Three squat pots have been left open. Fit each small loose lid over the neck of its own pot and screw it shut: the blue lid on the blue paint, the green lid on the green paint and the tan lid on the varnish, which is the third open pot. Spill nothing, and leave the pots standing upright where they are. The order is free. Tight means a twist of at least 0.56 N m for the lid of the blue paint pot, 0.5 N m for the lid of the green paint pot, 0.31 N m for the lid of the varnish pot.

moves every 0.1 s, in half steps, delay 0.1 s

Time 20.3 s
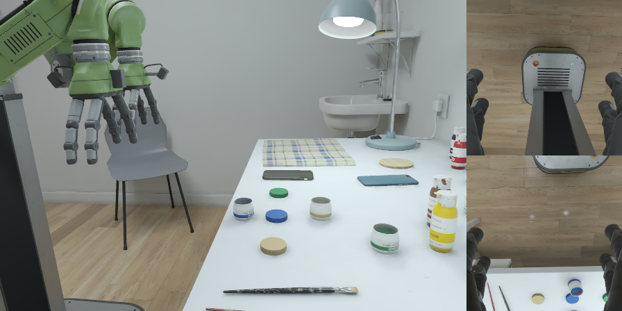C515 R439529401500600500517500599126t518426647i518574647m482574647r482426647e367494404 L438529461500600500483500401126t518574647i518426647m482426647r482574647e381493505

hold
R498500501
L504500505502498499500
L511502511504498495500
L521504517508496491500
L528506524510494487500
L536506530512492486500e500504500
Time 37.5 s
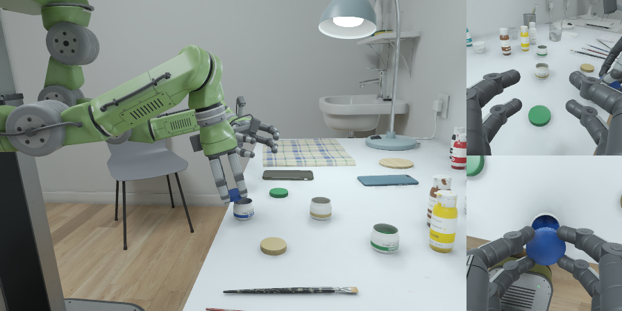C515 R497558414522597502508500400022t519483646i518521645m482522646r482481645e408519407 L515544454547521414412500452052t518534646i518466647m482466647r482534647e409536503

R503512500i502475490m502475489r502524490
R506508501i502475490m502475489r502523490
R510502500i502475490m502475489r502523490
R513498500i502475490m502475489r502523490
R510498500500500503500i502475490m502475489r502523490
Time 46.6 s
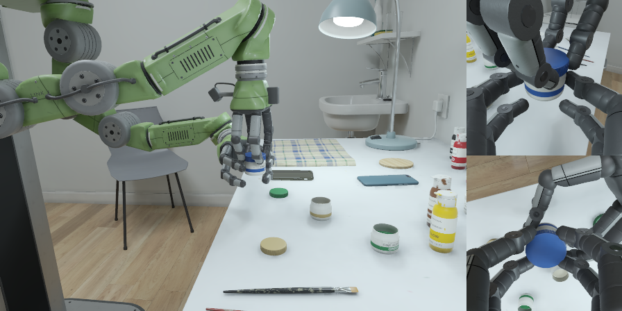C515 R507540415500600500537500593020t520485645i518521645m482522645r482481645e434502409 L507550417529521407405500470038t518527647i518473647m482475647r482525647e414537494

Lm500505500r500495500
Rt498523488i501464482m501462480r501538479 Lm500505500r500495500
Ri501464482m501462480r501538479 Lm500505500r500495500
Ri501464482m501462480r501538479 Lm500505500r500495500
Ri501464482m501462480r501538479 Lm500505500r500495500
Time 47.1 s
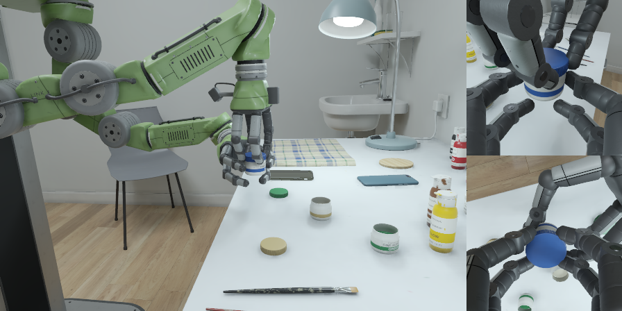C515 R508540415500600500537500593020t519485645i518520645m482522645r482481645e434502409 L507550417529521407405500470039t518527647i518472647m482482647r482518647e414537494

Rt499524488i501464482m501462480r501538479 Lm500505500r500495500
Ri501464482m501462480r501538479 Lm500505500r500495500
Ri502464482m501462480r501538479 Lm500505500r500495500
Ri502464482m502462480r501538479 Lm500505500r500495500
Ri502464482m502462480r502538479 Lm500505500r500495500
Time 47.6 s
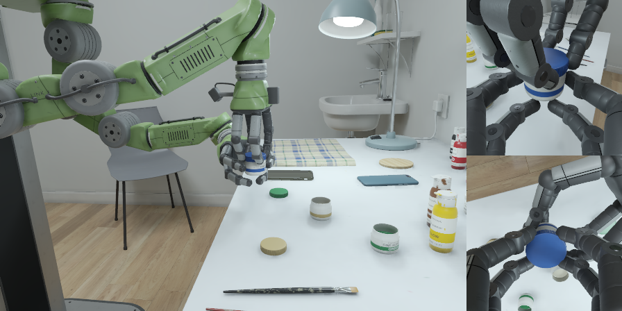C515 R507540415500600500537500593020t519485645i518521645m482522645r482481645e435502409 L507550417529521407405500470039t518527647i518472647m482489647r482511647e414537494

Ri502464482m502462480r502538479 Lm500505500r500495500
Ri502464482m502462480r502538479 Lt500494499i500509498m500507497r500493497
Ri502464482m502462480r502538479 Lt500479492i500530489m500526484r500474484
Ri502464482m502462480r502538479 Lt500466484i500546475m500540467r500460468
Ri502464482m502462480r502538479 Lt500462479i500551468m500544460r500456461
Ri502464482m502462480r502538479 Lt500462479i500551468m500544461
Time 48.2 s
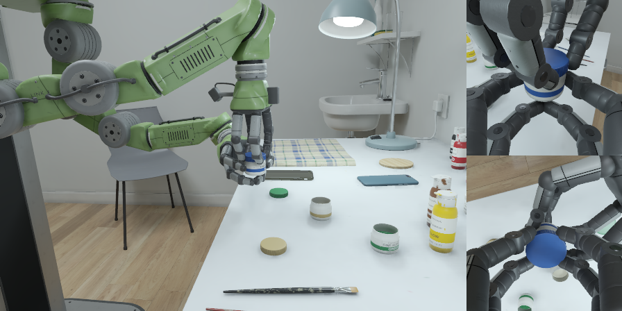C515 R507540415500600500537500593020t519485645i518521645m482522645r482481645e434502409 L507550417529521407405500470033t518524646i518475646m482496645r482505645e414537494

Ri502464482m502462480r502538479 Lm500543462
Ri502464482m502462480r502538479 Lt500463480
Ri502464482m502462480r502538479
Ri502464482m502462480r502538479
R497498500500502500500t498525487i502462480m502460478r502540477
R497498500500514500500t498525486i502461479m502459477r502540476
R497498500500528500500i502462479m502459477r502540476e500494500 Le504502499
R497496500500540500500i502462479m502459477r502540477e500490497
